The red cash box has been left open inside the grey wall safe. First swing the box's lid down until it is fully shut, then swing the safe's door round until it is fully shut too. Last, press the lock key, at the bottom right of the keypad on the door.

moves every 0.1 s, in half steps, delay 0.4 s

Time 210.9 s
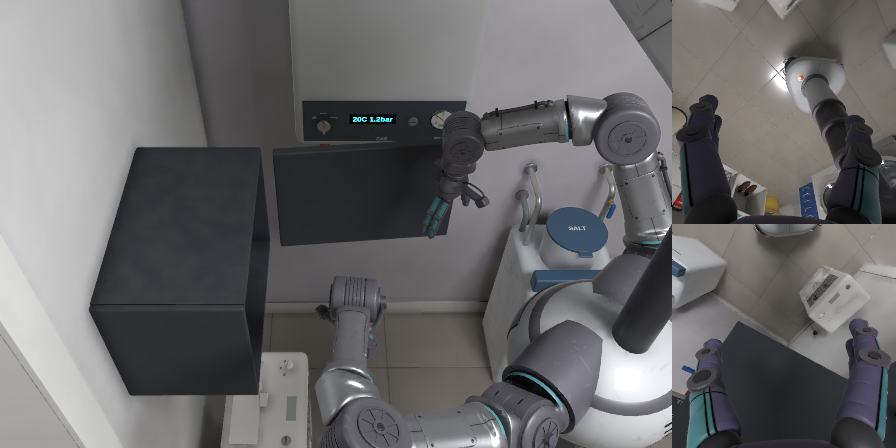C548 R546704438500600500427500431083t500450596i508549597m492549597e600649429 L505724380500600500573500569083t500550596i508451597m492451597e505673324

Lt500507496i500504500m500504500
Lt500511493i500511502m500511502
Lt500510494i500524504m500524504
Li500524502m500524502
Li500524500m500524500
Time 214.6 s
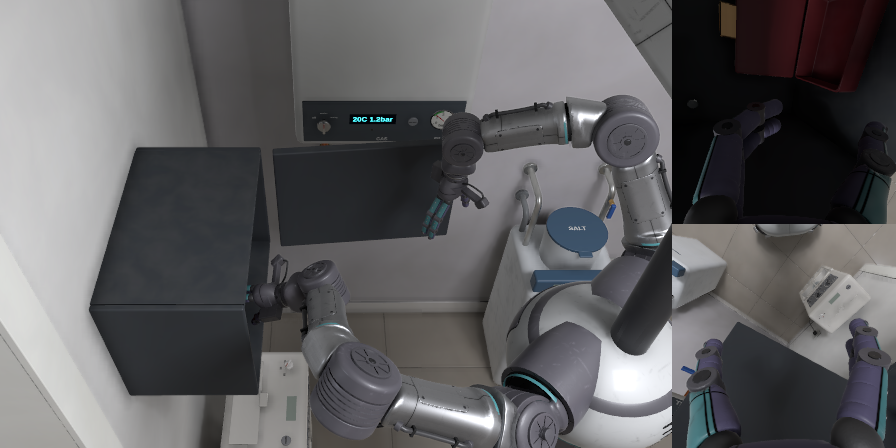C548 R546704438500600500427500431083t500450596i508549597m492549597e600649429 L457712399414548517549587505057t500561589i508493597m492493597e504671341

L480504501501496504500
L457510502502494512500
L439506504502492519500
L429496504503490523500
L423486504505490525500
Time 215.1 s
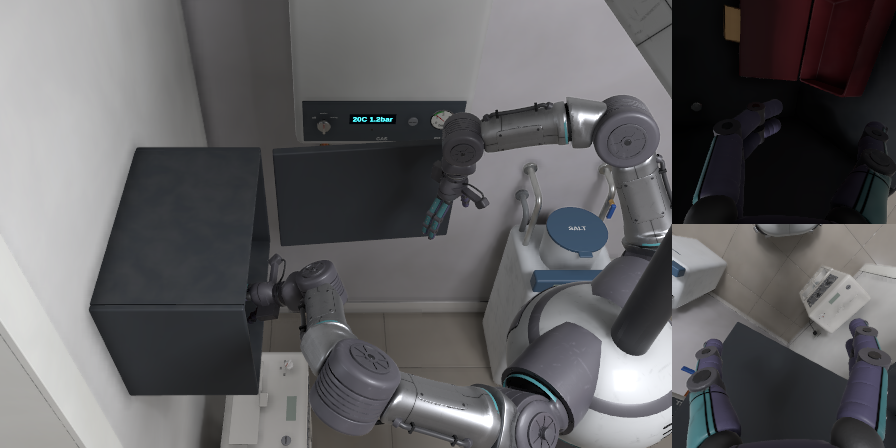C548 R546704438500600500427500431083t500450596i508549597m492549597e600649429 L456712400413546517547588506057t500561589i508493597m492493597e503671342

L424482505503490523500
L433484506504492517500
L443492506502496509500
L454500507500498500500
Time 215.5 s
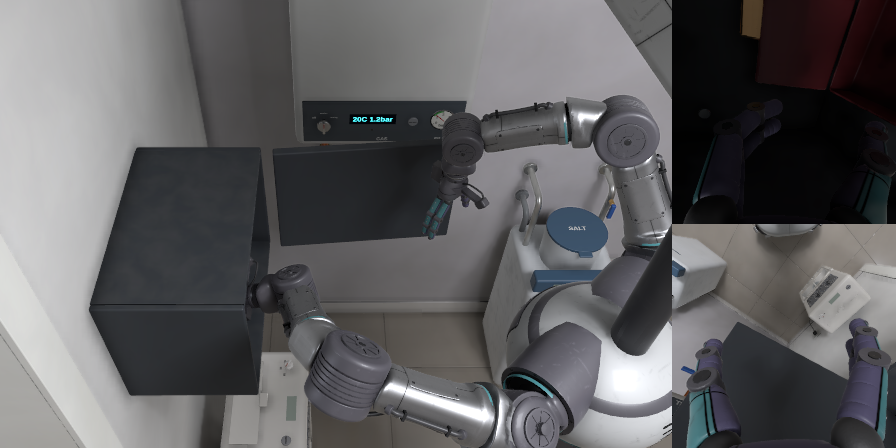C548 R546704438500600500427500431083t500450596i508549597m492549597e600649429 L442712400406533511534593510057t500561589i508493597m492493597e502675347

L464508506498498494500
L475516505497498490500
L484520503496498485500
L491518502497500487500
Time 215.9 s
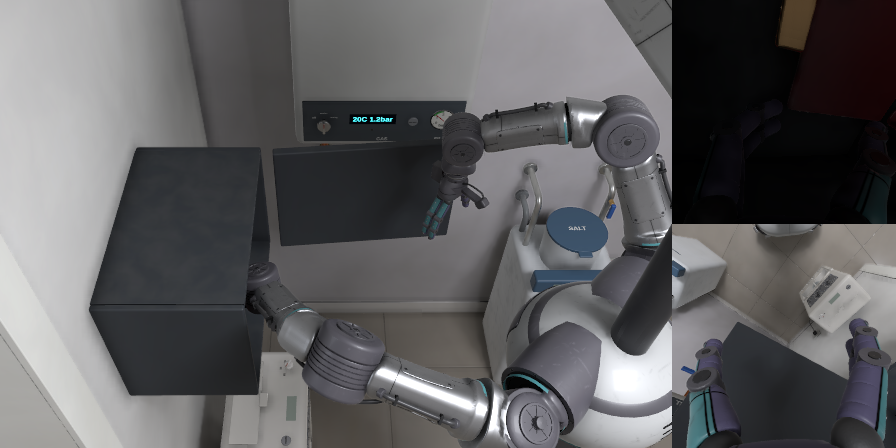C548 R546704438500600500427500431083t500450596i508549597m492549597e600649429 L428710401403523507524596513057t500561589i508493597m492493597e501680355

L497516500498500491500
L507512499499500508500
L518506500500500526500
L526502500501500536500
